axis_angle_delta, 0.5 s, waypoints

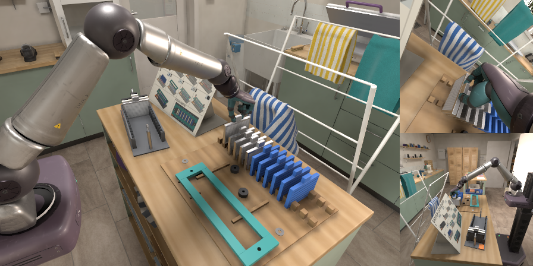R 726 156 143, 0 0 -100, 100 10 0, 13, tips 15 26 124, 15 65 125, 7 43 68, -10 40 60, -21 40 54. Base. Camera 257 -480 639, 35 72 -59, 90 -44 0

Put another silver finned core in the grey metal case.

position: -4.9 4.8 9.6; rotation: -0.01 -0.06 -1.00 1.7; gripper: 0.0; thumb: 0.1 1.8 -0.5; index: 0.3 -1.8 -0.6; middle: 0.0 0.0 -0.4; ring: 0.0 0.1 -0.3; little: 0.0 0.1 -0.2
base: 0.0 0.0 0.0
